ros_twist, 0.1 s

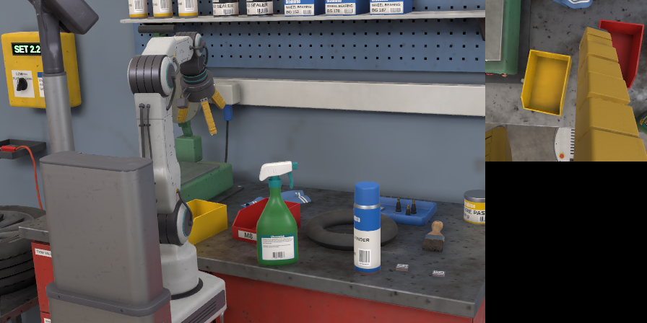R 409 94 1251, 44 12 -89, 28 -96 1, 101. Camera -1217 -929 1630, 84 47 -25, 48 -88 -5

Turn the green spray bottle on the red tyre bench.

twist: {linear: {x: -0.001, y: 0.005, z: -0.094}, angular: {x: 0.00, y: 0.00, z: 0.00}}
gripper: {position: 0.101}
